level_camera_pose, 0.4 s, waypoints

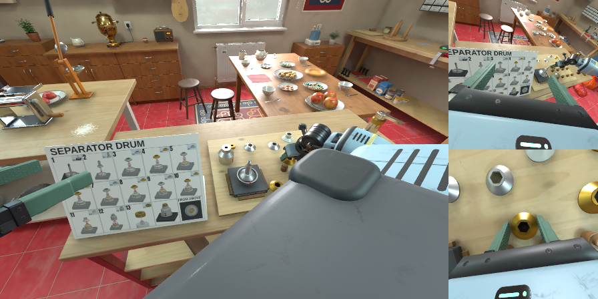R 292 555 524, -8 91 41, 99 0 17, 55. L -260 207 161, 32 38 87, 95 -12 -29, 110. Base. Head -38 44. Camera 583, 0 69 72, 100 0 0
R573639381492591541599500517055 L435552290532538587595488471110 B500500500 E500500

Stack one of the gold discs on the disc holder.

R570629380491591541598500521045
